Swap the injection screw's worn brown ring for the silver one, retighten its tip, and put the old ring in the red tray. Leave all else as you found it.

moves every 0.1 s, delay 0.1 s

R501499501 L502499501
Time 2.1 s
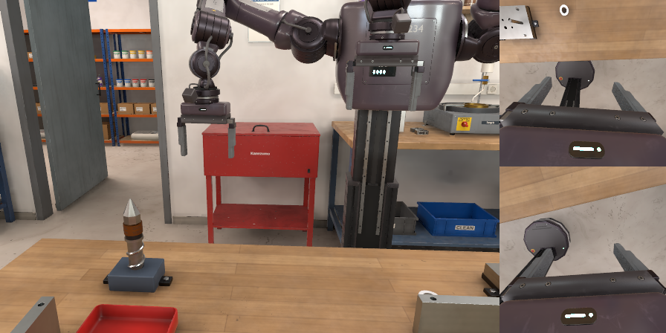C516 R474555463500600500402500519110e476454530 L566523429500600500402500519110e636419456

R502499501
R503500500499501499500
R504502499499502498500
R506503498499503497500e495511500
R509505496498504496500e494516502 L501500501
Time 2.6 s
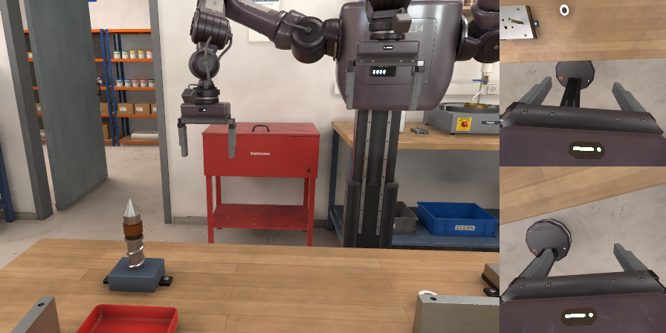C516 R475556462502600499402502521110e475456531 L566522429500600500402500519110e636419456

R511507494497505495500e494517502
R514508493497506493500e494519500
R517508490498507492500e492522499
R520509487498507491500e491526497
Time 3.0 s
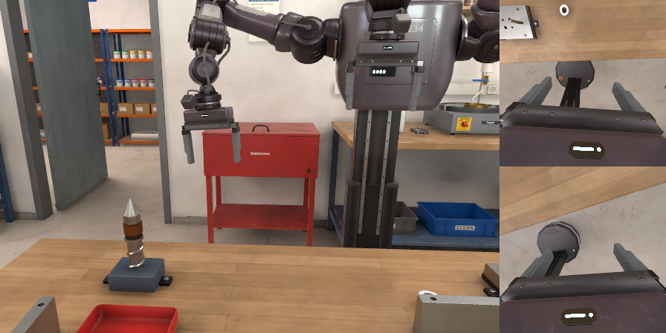C516 R479559459510599495404511527110e474462532 L566523429500600500402500519110e635419456

R523510484497506490500e492527494
R526509482498506489500e492528491
R530508479499505489500e491528486
R533506477499504489500e491528484
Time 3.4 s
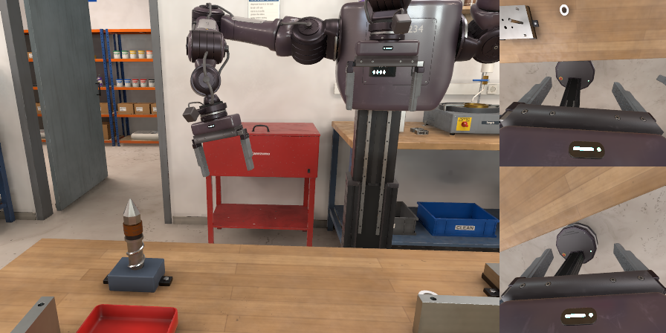C516 R489563452525596491411526536110e470473529 L566523429500600500402500519110e636419456

R535505476499503489500e493526479
R537502474500502490500e494524474
R538500474502501491500e494522469
R538498475502500493500e496517466
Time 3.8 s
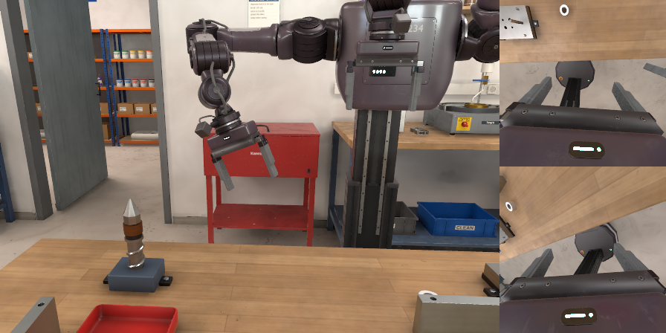C516 R504566441540591489418541540110e467484520 L566523429500600500402500519110e635419456

R536495475502499495500e498510464
R534493476503498496500e500504461
R531491478504498498500e502499459
R527490480504498501500e504495459
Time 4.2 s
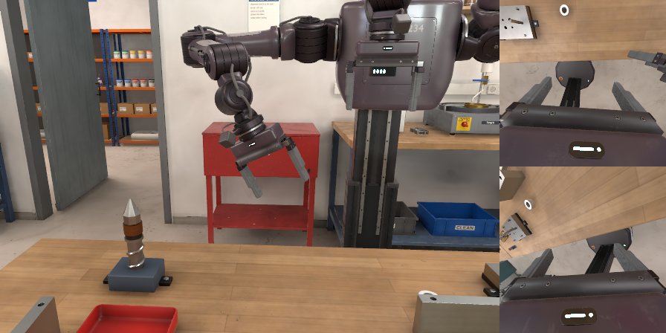C516 R520565430548587494421546541110e467489504 L566523429500600500402500519110e635419456

R523490482504498504500e507489461
R518489483504498506500e509482461
R513488484503499507500e510477466
R507488485502500509500e512475470
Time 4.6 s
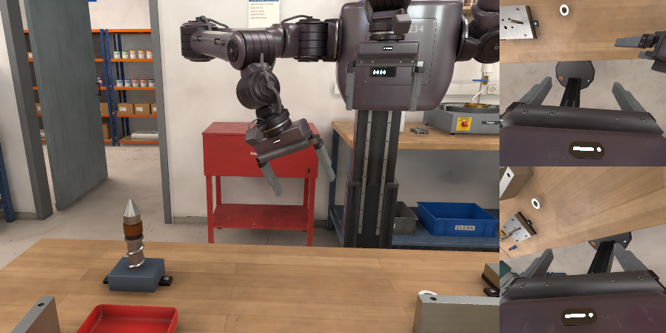C516 R530560420542590502417538542110e471482484 L566523429500600500402500519110e636419457

R502487487502500510500e514474472
R497485487502501511500e514472476
R493485488501502512500e516470480
R491485488500503512500e516470484
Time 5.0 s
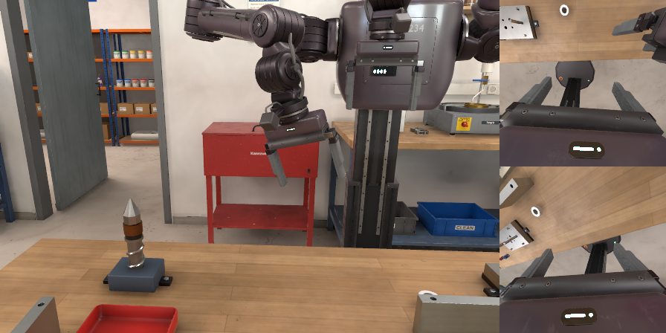C516 R530554414528596504413523544110e477469474 L566523429500600500402500519110e635419456

R489484489500504511500e516472487
R488484491499504511500e515475490
R488484492499504510500e514478492
R489485493499504508500e513480494
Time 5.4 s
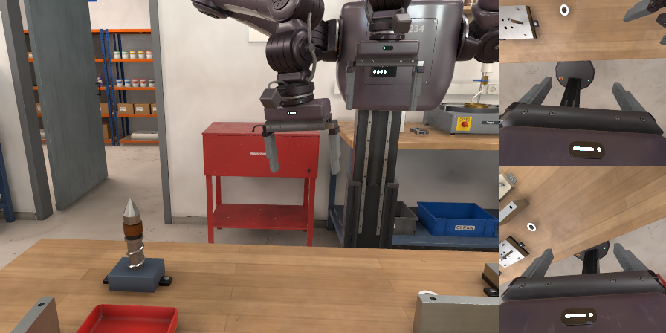C516 R525548409513599503413510548110e482460471 L566523429500600500402500519110e635419457

R490487494499503507500e512484495
R492490495499503506500e510488496
R495492497499502504500e507491497
R498494499499501503500
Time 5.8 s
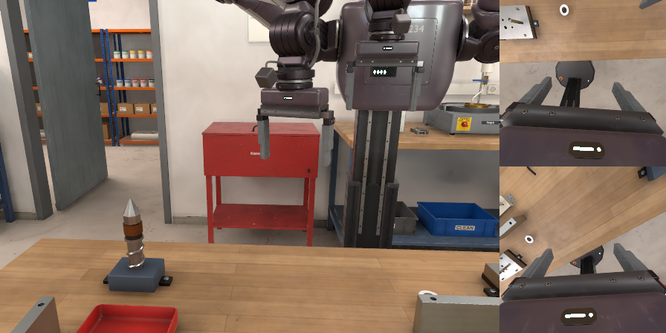C516 R520542406502600501415501553110e487452470 L566523429500600500402500519110e635419457

hold
R501499501
hold
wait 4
R503498502
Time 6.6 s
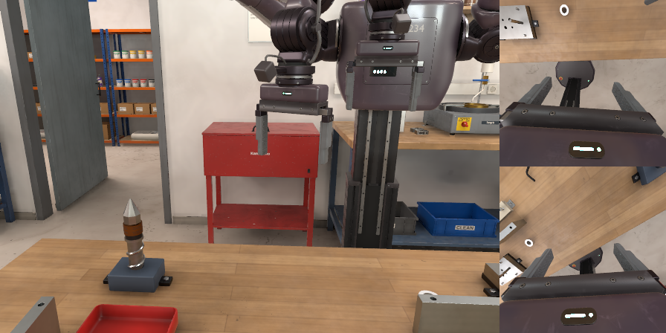C516 R519542405500600500416500554110e488451470 L566523429500600500402500519110e635419456

hold
hold
hold
B500499499
B502494495
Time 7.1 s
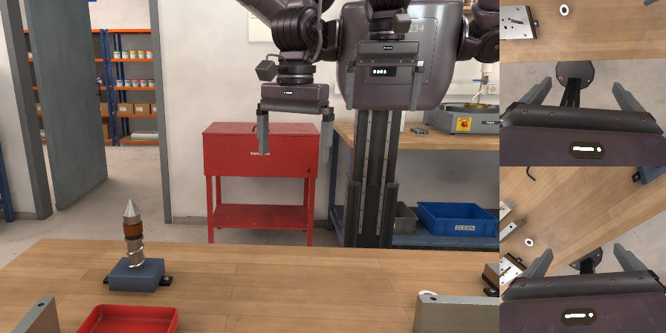C516 R519541406500600500416500554110e487451470 L566523429500600500402500519110e635419456

B505484487
B509474479
B511466472
B513459466
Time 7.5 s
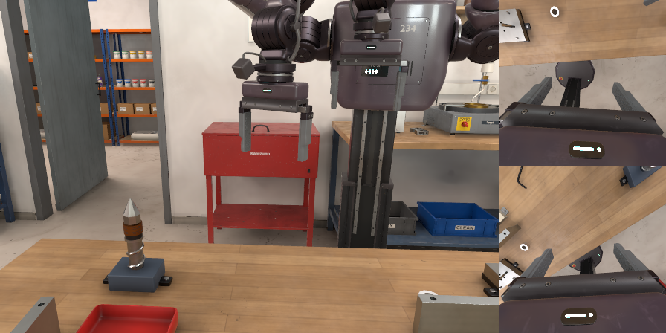C516 R503541409499600500419499558110e474451475 L551522430500600500403500524110e620419453

B515453461
B516449459
B516448458
B515448457
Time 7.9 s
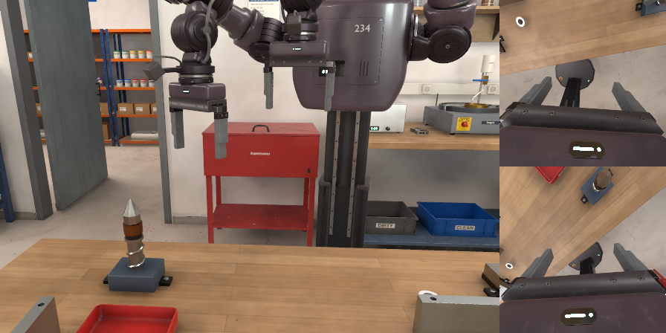C516 R471542418500600500426500567110e454451485 L520523434500600500406500535110e598419450

B515450458
B514454462
R503499501 B512460467
B510467473
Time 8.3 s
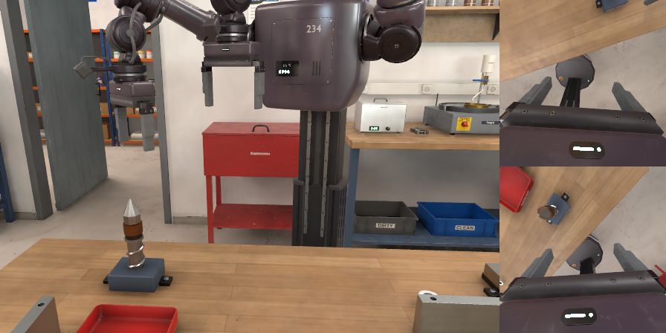C516 R437542434500600500435500576110e428451502 L488523443501600500411501546110e566419449

B508476480
B505485487
hold
hold
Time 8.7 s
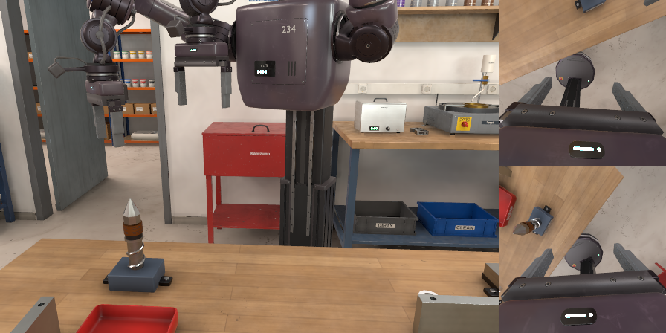C516 R423542442500600500439500579110e416451512 L474523448501600500414501551110e551419450

hold
hold
hold
hold
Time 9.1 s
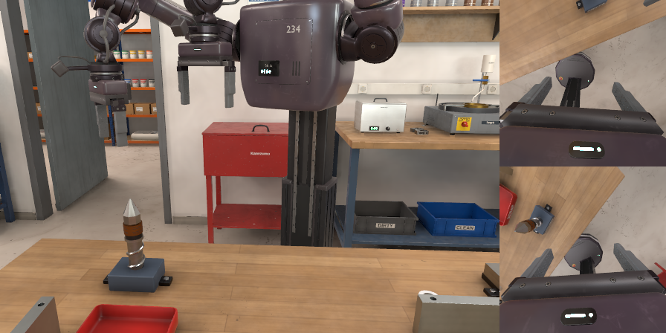C516 R425541441500600500439500579110e416451512 L476523447500600500414500551110e550419450

hold
hold
hold
hold
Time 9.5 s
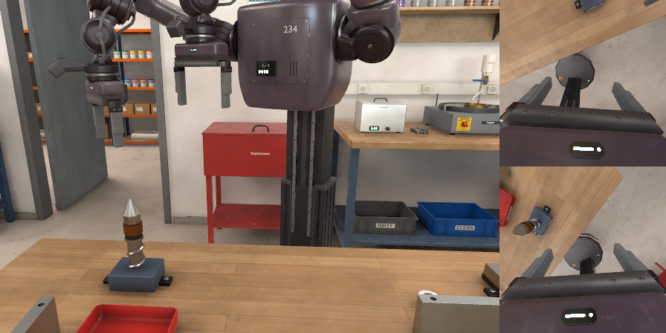C516 R423542442500600500439500579110e415451513 L475523448500600500414500551110e550419450

R507502491500500500460 L509503495500497500460
R512506481500500500460 L516506488500495500460
R518509470500500500460 L526510479500492500460
R524511460 L534514473500489500500e519503478
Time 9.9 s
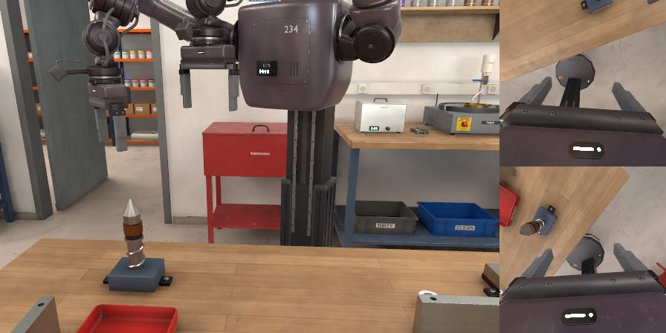C516 R428544434500600500439500579105e418452504 L481525443501600500410500544109e554419446

R527512457500500500460 L538515470500487500500e522506472
R527512456500500500468e521516456 L539515470500487500463e523509470
R526512458e523519457 L537515472500488500500e524512470
R524513461 L535515475500488500500e525516470
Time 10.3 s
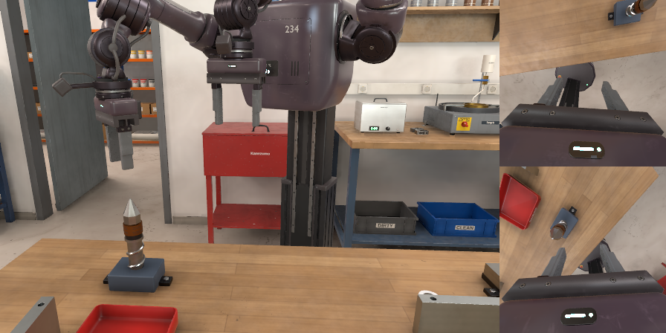C516 R439550414500600501439499579058e428458484 L498533429500600501403500526070e566422434

R518513470499503501500 L528511480499490500500e520514477
R513515480499506501500e515521478 L520507486499493499500e513511484
R507513490499508500500e504527487 L510503494
R501511499499508500500e497527494
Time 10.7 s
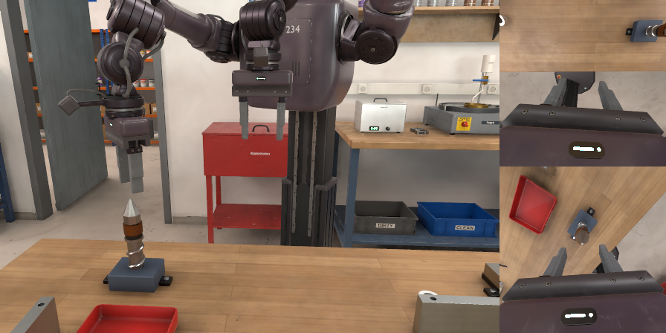C516 R446556403500600501446499584058e434467475 L507536422500600500401500515057e573427426

R498506503e497515498
R498501503500501500500e501505498
Re503502497
R502499501500500500500
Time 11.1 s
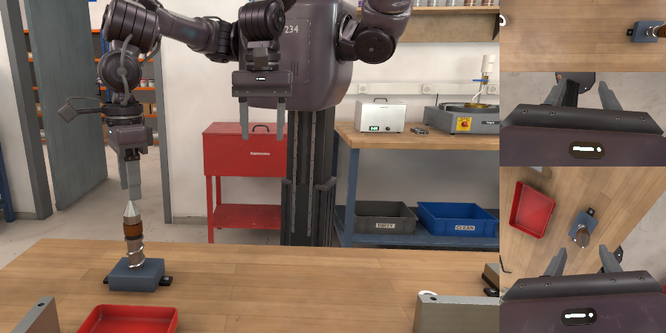C516 R445558404500600500449500586058e433470475 L506536422501600500401501515057e573427427

hold
hold
hold
R500500503 L500499502
